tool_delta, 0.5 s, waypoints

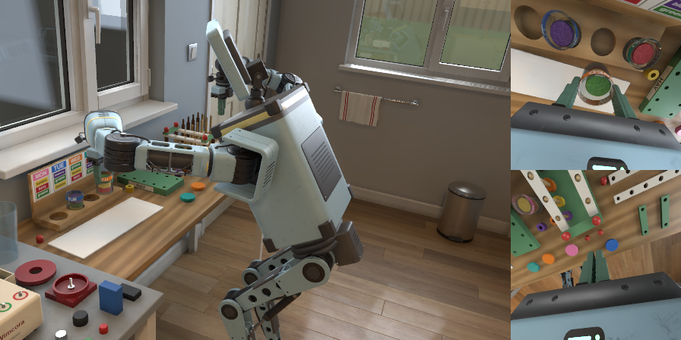R -102 577 1989, 0 100 0, 53 0 85, 3. L -472 703 1485, 1 100 1, 37 -1 93, 56. Base. Camera 832, 3 39 92, 100 -9 0

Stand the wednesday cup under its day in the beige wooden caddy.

R500500500500500500504 L559503512501500501497 B500500500
